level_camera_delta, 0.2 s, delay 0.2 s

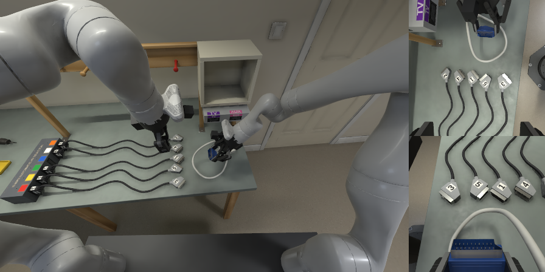R 47 600 427, -58 82 -1, -7 -3 100, 52. L -118 368 337, 3 94 35, 20 34 -92, 85. Camera 744, 0 75 66, 100 0 0

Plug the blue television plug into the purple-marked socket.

R514491496485512513490 L528522501517486491500
